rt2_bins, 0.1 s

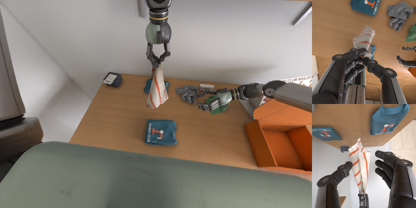R 500 -208 1062, -1 87 -50, -100 -1 1, 52, tips 0 -36 145, 23 34 147, 0 34 147, -23 34 147. L 534 51 1279, 0 0 -100, 14 -99 0, 0, tips 0 6 143, 23 -3 145, 0 -11 147, -23 -4 145. Base. Head 7 57. Camera 125 7 1565, 53 7 -84, 13 -99 0

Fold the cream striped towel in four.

0 128 128 128 128 128 128 150 128 128 128 128 128 128 128 128 128 128 128 128 128 128 128 128 128 128 254 128 128 128 128 128 128 128 128 128 128 128 128 128 128 128 128 128
